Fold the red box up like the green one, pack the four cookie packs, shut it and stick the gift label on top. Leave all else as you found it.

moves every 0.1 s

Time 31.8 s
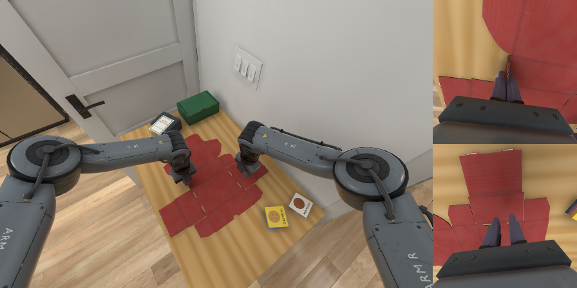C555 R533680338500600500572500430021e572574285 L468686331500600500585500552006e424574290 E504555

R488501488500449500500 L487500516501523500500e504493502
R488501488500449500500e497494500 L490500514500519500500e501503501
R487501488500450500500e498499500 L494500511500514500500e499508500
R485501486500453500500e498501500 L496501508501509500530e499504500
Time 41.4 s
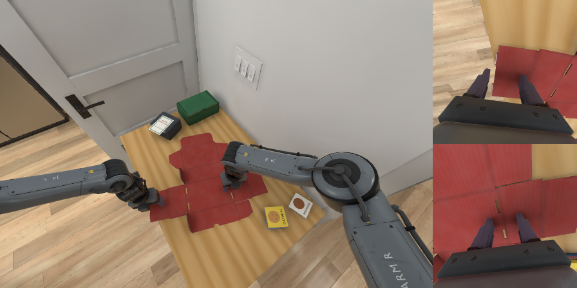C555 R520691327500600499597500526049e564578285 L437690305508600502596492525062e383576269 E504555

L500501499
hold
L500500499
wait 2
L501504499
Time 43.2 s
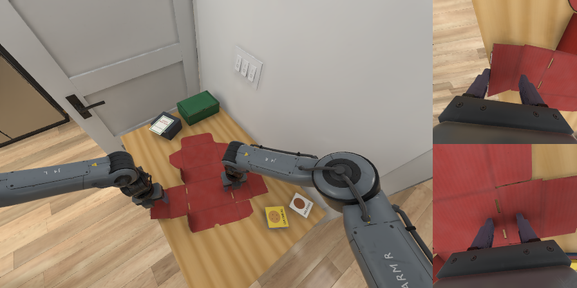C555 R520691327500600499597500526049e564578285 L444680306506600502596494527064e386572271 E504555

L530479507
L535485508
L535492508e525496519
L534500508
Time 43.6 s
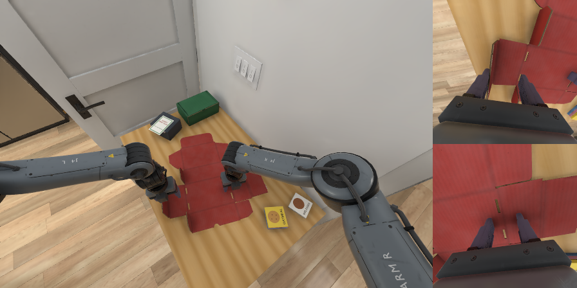C555 R520692327500600499597500526049e564579285 L458675310507600502596492526063e394570278 E504555

L528505507
L508496502
L491484498500498500500
L499482501499489500500
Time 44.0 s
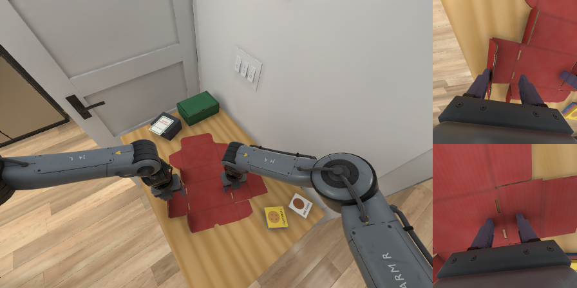C555 R520692327500600499597500526049e564579285 L461672311507600502595492530063e398570280 E504555

L518488505498479500526
L523496507497466501500
L519503506497456502500e522509511
L515507505497453502500e520511509
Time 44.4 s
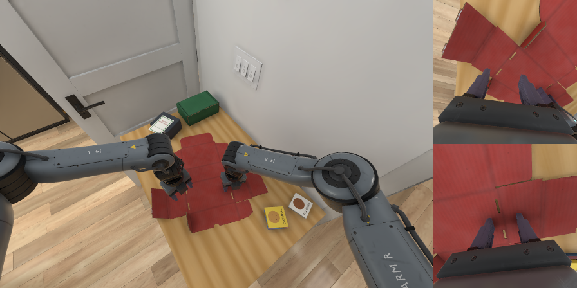C555 R520691327500600499597500526049e564578285 L470670314505600501566496575068e405570284 E504555

L513507505497453501500e517513507
L511510504498452502500e516516505
L509516503498453502500e515519504
L507523501499457502500e514520503
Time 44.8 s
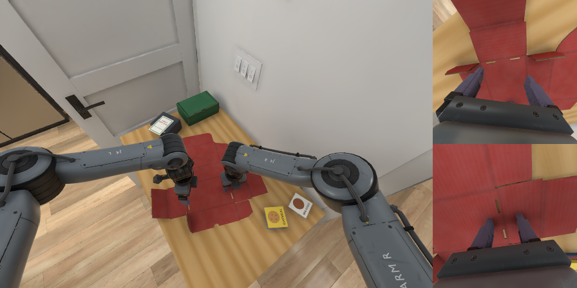C555 R520692327500600499597500526049e564579285 L475676316502600500500500600089e412578286 E504555

L503528501499464502500
L502532499500479501500
R500507500 L500532499500493500500
R501496505501500501500 L500524499
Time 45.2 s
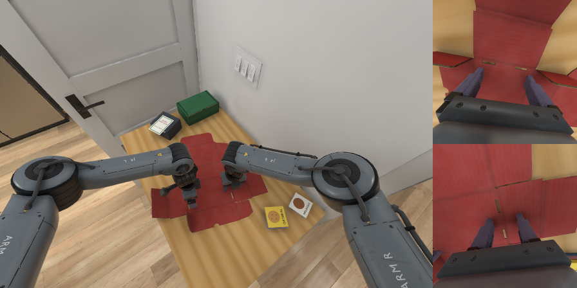C555 R520691327500600499597500526049e564578285 L476689316500600499474501596089e417587286 E504555

R501484514502500502512 L499515500
R502481528505501504500 L500508501
R503488539508501506500 L500508501
R504497543509500506500 L500510500500500500500
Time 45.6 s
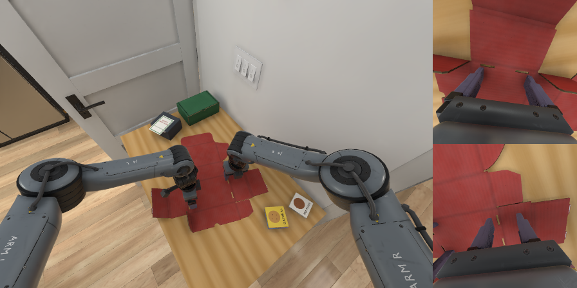C555 R520685340493599508597505525049e566576286 L476691316500600500474500597088e418589286 E504555

R503502542508500506500 L500512500
R503510534505500504500
R504514523
R502510511501500501500
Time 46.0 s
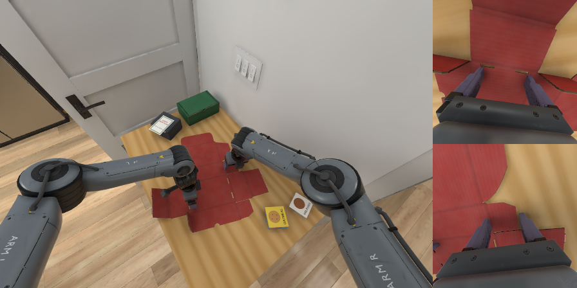C555 R521690353488598514596508526061e561583285 L476691316500600500474500597088e418589286 E504555

hold
R502500500
hold
hold
R501500500
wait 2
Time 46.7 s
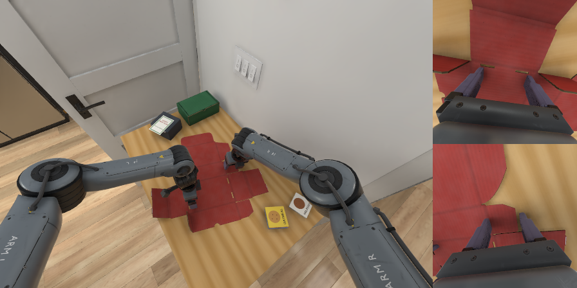C555 R522690353488598514596508526061e560584285 L476691316500600500474500597088e418589286 E504555

hold
hold
hold
R502500500
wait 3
R501504500
R500507500
R495506499
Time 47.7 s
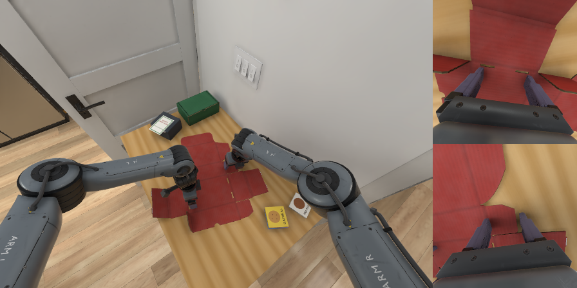C555 R522691354488598514596508525062e560585284 L476691316500600500474500597088e418589286 E504555

R491504498
R490503497
R492502497 L501512500
R495499498500499502500
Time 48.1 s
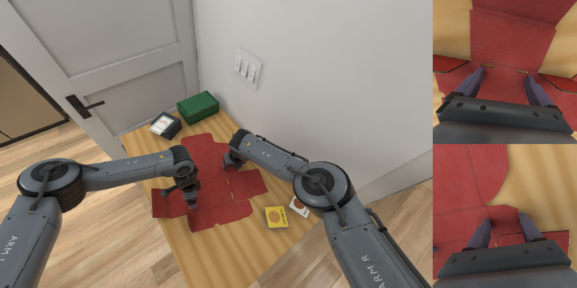C555 R520691353489598515597507525062e557585284 L476691316500600500474500597088e418589286 E504555

R496495498
R495489498
R493486497
R490483496
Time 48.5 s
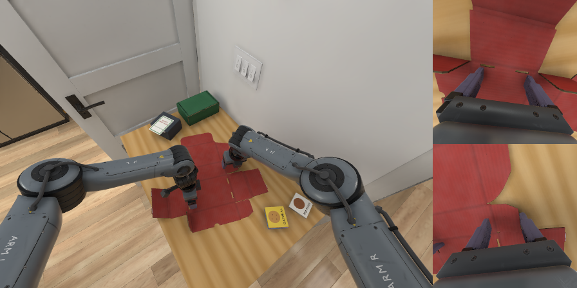C555 R519686353489598515596507526062e560582285 L476691316500600500474500596088e418589286 E504555

R486482495
R481482494499500502500
R477483493499500503500
R472488492499499505500
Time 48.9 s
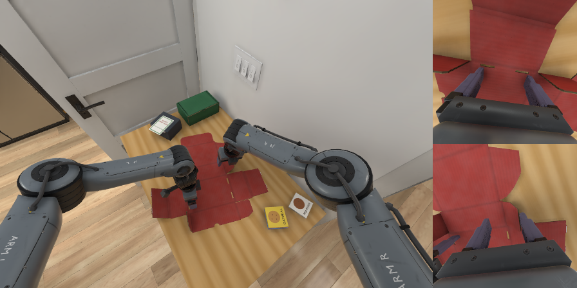C555 R512677351488598515596508525062e559576285 L476691316500600500474500596088e418589286 E504555

R469494491498499505500
R466502490498499506500
R466510490499500507500
R473520492499500506500
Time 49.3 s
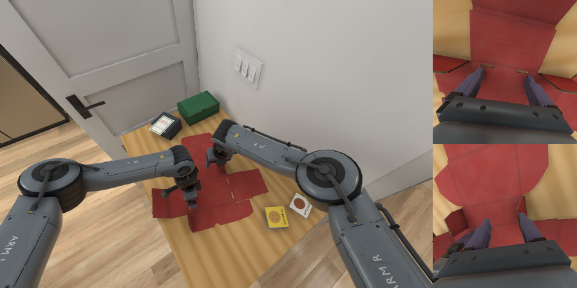C555 R499676348481597512596515525061e555576285 L476691316500600500474500596088e418589286 E504555

R481526494499500505500
R487527495500499505500
R492524497500499504500
R497515499
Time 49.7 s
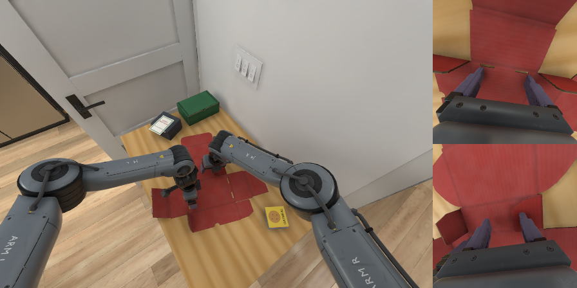C555 R494687346476597511595520526061e550585283 L476691316500600500474500596088e418589286 E504555

R500502500
R505486501501500499500
R513471502501500497500
R532467500499500496500
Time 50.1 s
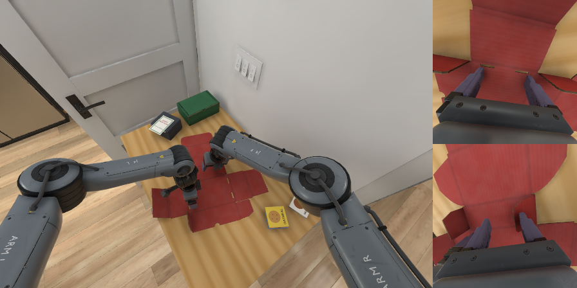C555 R497679346479597512595517526061e553581284 L476691316500600500474500596088e418589286 E504555

R549472495497500497500
R559483486496500497500
R562494479495499496500
R563503479495499495500
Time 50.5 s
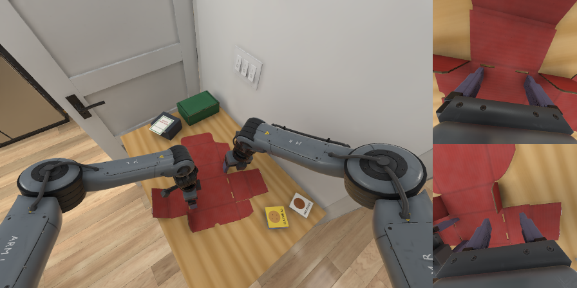C555 R523673340484599506596513525061e574571285 L476691316500600500474500596088e418589286 E504555

R564509483495499495500
R563518487495499496500
R557525492495499496500
R540533495496500497500
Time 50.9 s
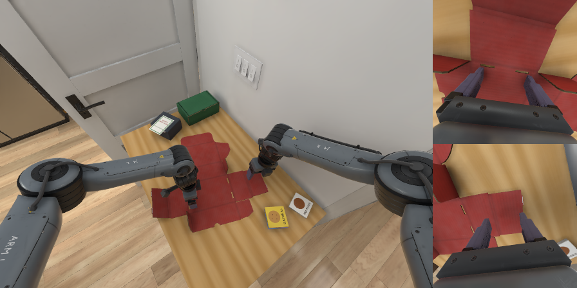C555 R548682336491600499596509526061e588572282 L476691316500600500474500596088e418589286 E504555

R521536497497500498500
R509524498
hold
R502500501501500499500
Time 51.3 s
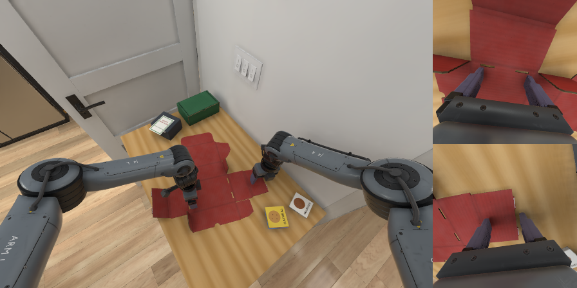C555 R552690335492600498596509526061e587578282 L476691316500600500474500596088e418589286 E504555

hold
hold
R500503500
R498507499
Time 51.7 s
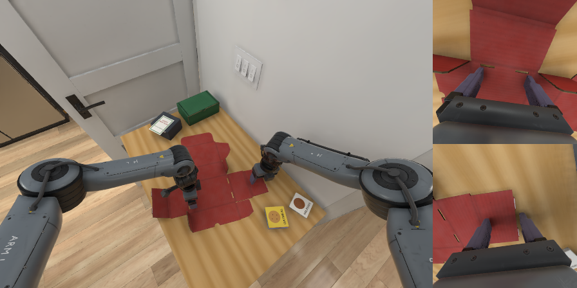C555 R551691336492600498596508526061e586579282 L476691316500600500474500596088e418589286 E504555

R495506498
R491504497
R490503497
R491501497
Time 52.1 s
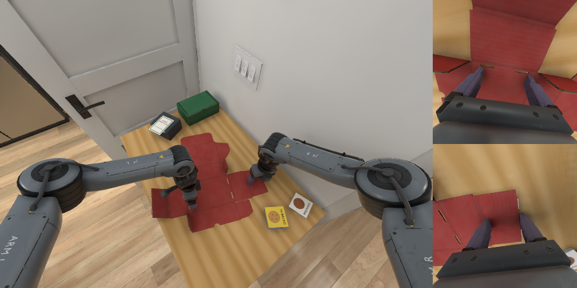C555 R549691335494600498596506526062e584579283 L476691316500600500474500596088e418589286 E504555

R495498497
R496493497
R494488497
R492484497
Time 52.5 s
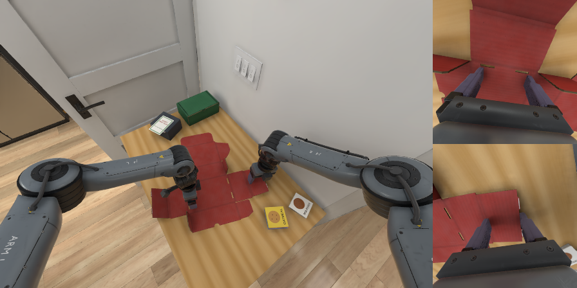C555 R549688335494600499596506526062e586577283 L476691316500600500474500596088e418589286 E504555

R488480496
R482477494
R475477492
R469480491
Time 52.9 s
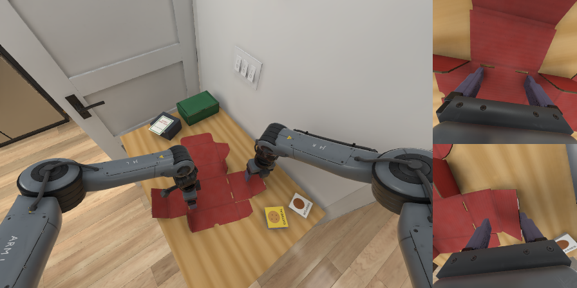C555 R543677334495600499597506525063e586571283 L475691316500600500474500596088e418589286 E504555

R464487489
R461495488
R462505489
R469511490
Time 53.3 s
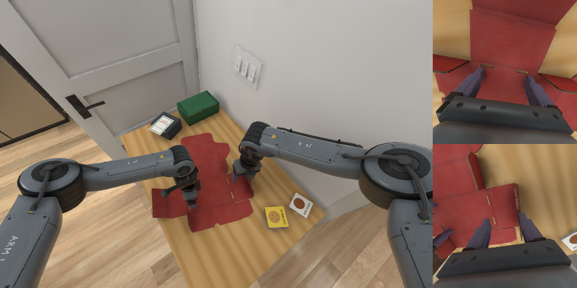C555 R528674329494600498597506525061e580569284 L476691316500600500474500597088e418589286 E504555

R490503496
R512491498
R520488484e527486493
R516493465
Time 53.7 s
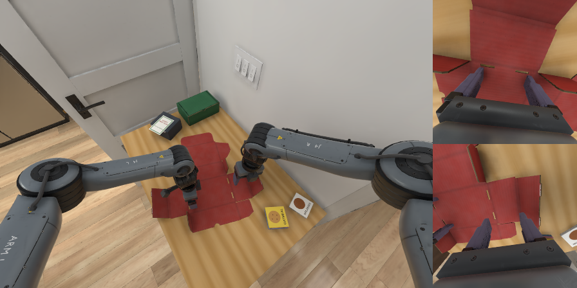C555 R531670324493600498596507526061e584566283 L476691316500600500474500596088e418589286 E504555

R512500452
R509507451
R506524464
R503540480
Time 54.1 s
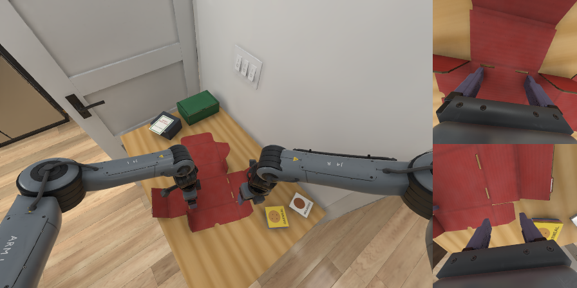C555 R535678307492600498596508526061e596567280 L476691316500600500474500596088e418589286 E504555

R502542492
R502534499
R502520501
hold
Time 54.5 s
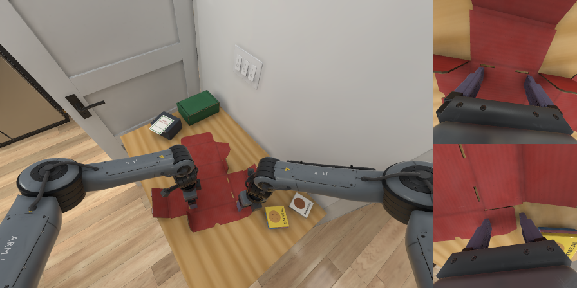C555 R535690306492600498596508526061e594577280 L476691316500600500474500596088e418589286 E504555

hold
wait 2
R500504499
R499508499e494502502
R496506498
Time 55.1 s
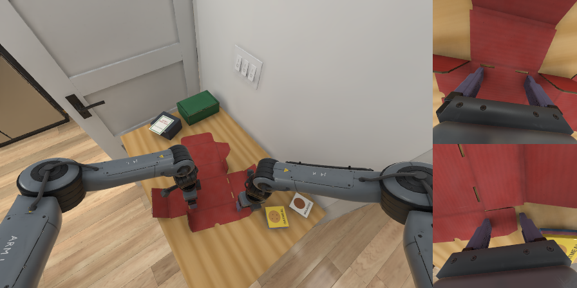C555 R534691306493600498596508526061e593577280 L476691316500600500474500596088e418589286 E504555

R492503498
R491502497
R493501498
R496497498
